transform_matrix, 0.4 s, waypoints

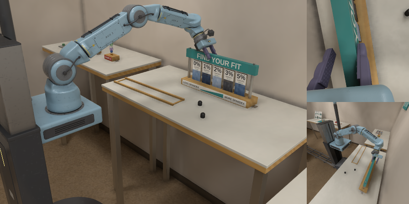R 733 -247 184, 0 -65 -76, -100 0 0, 38. Base. Camera -458 -1183 616, 60 68 -41, 75 -66 0
matrix: 0.000 -1.000 -0.002 0.733 -0.763 0.001 -0.646 -0.247 0.646 0.001 -0.763 0.184; gripper: 0.038
base: 0.000 0.000 0.000

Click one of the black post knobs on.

matrix: -0.003 -1.000 0.007 0.729 -0.763 -0.002 -0.647 -0.248 0.647 -0.007 -0.763 0.219
